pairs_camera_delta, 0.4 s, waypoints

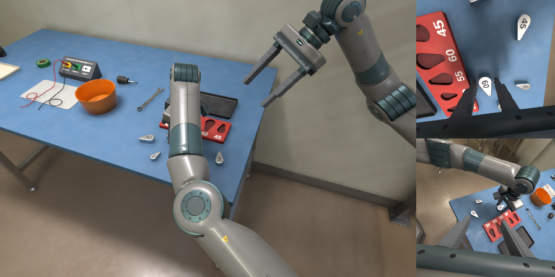R 130 -127 644, -64 63 44, -48 -78 40, 76. L -112 -5 829, -20 60 78, -42 67 -62, 43. Camera 618, -2 -69 -73

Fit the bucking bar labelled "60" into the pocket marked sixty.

R: position x=+0 y=+0 z=+0 | L: position x=+0 y=+1 z=+0 rotation rx=-0.3 ry=-0.6 rz=-0.1 grip=-40
